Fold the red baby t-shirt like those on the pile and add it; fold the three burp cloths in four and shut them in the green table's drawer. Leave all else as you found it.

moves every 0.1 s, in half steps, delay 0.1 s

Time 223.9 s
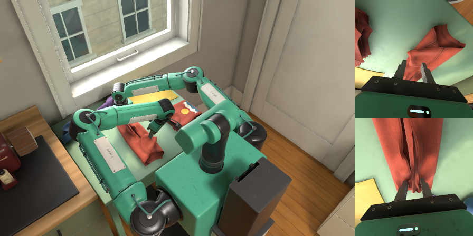C548 R432788504499600500424500435035e523713504 L473775472469595510449493415041e421691412

R497502495500500500514
R495502493
R494502492501500498507
R494502492
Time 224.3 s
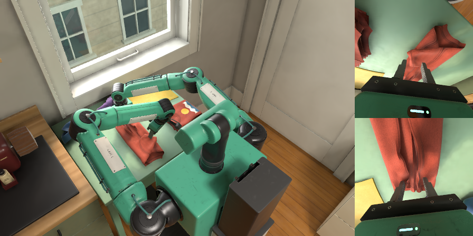C548 R431788504499600500424500435050e523713504 L473775472469595510449492415041e421691412

R494502492500502500507
R494502492
R495502493500500500507
R497502492
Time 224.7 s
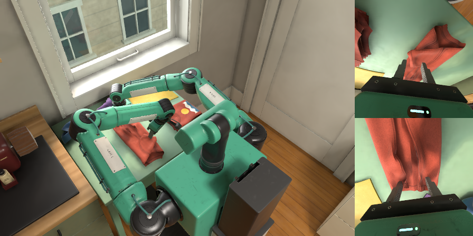C548 R430788503500600500423500436064e521713503 L473775472469595510448492415041e421691412

R495502490498500499508
R492502491
R494502492500500500500
hold
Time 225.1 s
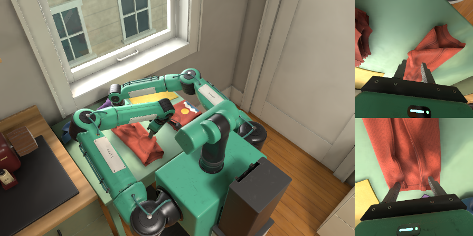C548 R428788501500600500424500435078e520713502 L473775472469595510449492415041e421691412

hold
hold
L492510503503490500500
L482520508507480498497
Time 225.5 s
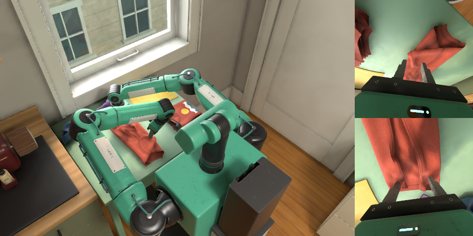C548 R428788501500600500424500435078e519713502 L473775472469595510449493414041e421691412

L482526508505480497500
L488524505504488498500
L493522502503494500500
L496520499
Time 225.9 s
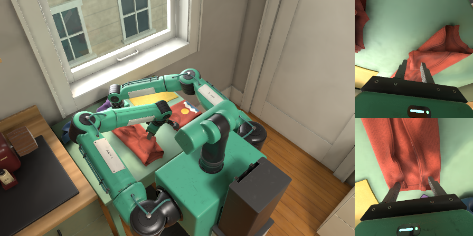C548 R428788501500600500424500435078e519713502 L470781474469595510460496408038e420694413

L496520499
L497516500
L498510499
hold
